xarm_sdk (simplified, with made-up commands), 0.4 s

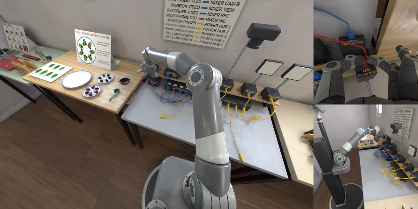R 744 455 125, 45 21 -87, 8 96 28, 4, tips 0 -15 159, 30 93 177, 0 12 161, -30 93 177. Base. Head 16 52. Camera 12 178 701, 59 17 -79, 28 -96 0
arm.set_servo_cartesian([743.9, 454.7, 124.8, 162.2, 24.2, 167.7])
arm.set_gripper_position(21)
arm.move_thumb(0.0, -14.8, 158.6)
arm.move_index(30.3, 93.4, 176.9)
arm.move_middle(0.0, 12.2, 161.2)
arm.move_ring(-30.3, 93.0, 176.8)
base.move(0.0, 0.0, 0.0)
head.move(16.1, 51.9)

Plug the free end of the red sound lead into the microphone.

arm.set_servo_cartesian([759.8, 453.2, 125.4, 162.3, 25.5, 168.4])
arm.set_gripper_position(0)
arm.move_thumb(0.0, -3.7, 150.8)
arm.move_index(30.3, 93.7, 176.9)
arm.move_middle(0.0, -4.8, 151.0)
arm.move_ring(-30.3, 94.0, 176.3)
head.move(16.2, 51.9)
